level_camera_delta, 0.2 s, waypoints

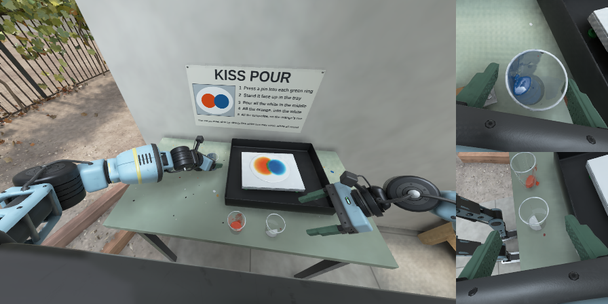R 224 424 185, -71 70 8, 10 -1 99, 82. L -73 534 490, 43 70 58, 81 -1 -59, 82. Base. Head 6 44. Camera 580, 0 69 72, 100 0 0

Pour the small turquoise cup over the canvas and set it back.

L500500500 B500500500 E501500
